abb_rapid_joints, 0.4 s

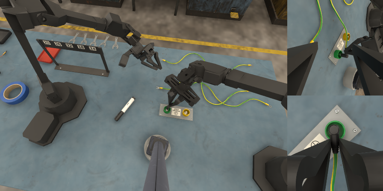R joints 66 29 85 21 66 89, 195 -7 49, -29 17 -94, 52 85 -1, 9. L joints 35 13 114 69 57 141, 311 99 110, -25 -79 -57, -39 -45 80, 44. Camera -100 21 648, 43 15 -89, 32 -95 0
T_ROB_R: MoveAbsJ [65.7,28.7,85.1,21.4,65.8,88.6], vmax, fine, tool0;
T_ROB_R: g_MoveTo 9.4;
T_ROB_L: MoveAbsJ [35.0,13.5,113.6,69.0,57.4,140.8], vmax, fine, tool0;
T_ROB_L: g_MoveTo 44.3;

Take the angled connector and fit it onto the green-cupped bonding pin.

T_ROB_R: MoveAbsJ [65.6,29.1,85.0,21.5,65.7,88.3], vmax, fine, tool0;
T_ROB_R: g_MoveTo 0.0;
